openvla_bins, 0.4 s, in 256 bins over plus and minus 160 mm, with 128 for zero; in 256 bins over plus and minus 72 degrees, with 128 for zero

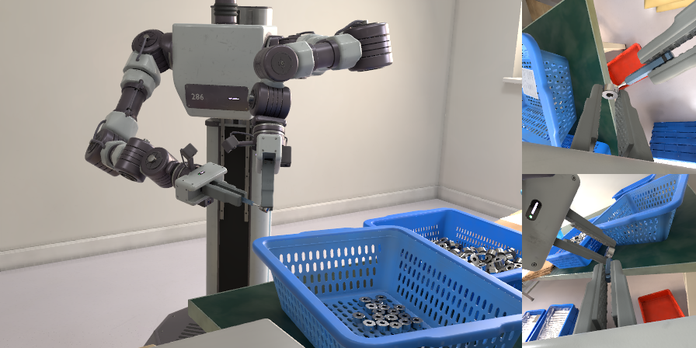R -32 52 1215, 81 29 -52, -59 36 -72, 8. L 12 71 1189, -3 97 -26, -2 26 97, 19. Camera 459, 2 -97 -23

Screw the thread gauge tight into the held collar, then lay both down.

128 128 128 201 154 81 19 128 128 128 128 128 128 0
